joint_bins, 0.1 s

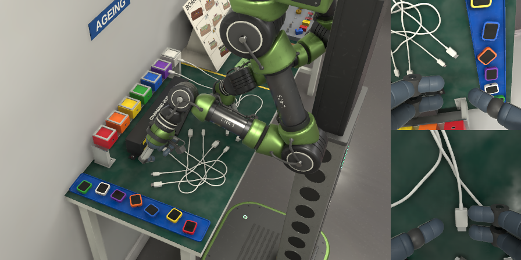R joints -54 -28 111 -44 -75 -96, 274 -95 24, 6 -3 -100, -93 35 -7, 25, tips 0 -22 129, 12 21 131, -12 21 131. L joints 3 -32 139 -34 -82 -109, 315 285 173, 19 -6 -98, 29 96 0, 25, tips 0 22 130, 12 -21 131, -12 -21 131. Torso joints 777. Base. Camera -217 1102 1292, 31 -62 -72, -90 -44 0

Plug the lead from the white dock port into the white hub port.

128 128 126 128 135 125 51 128 128 128 128 128 128 128 128 128 128 128 128 128 128 128 51 128 128 128 128 128 128 128 128 128 128 128 128 128
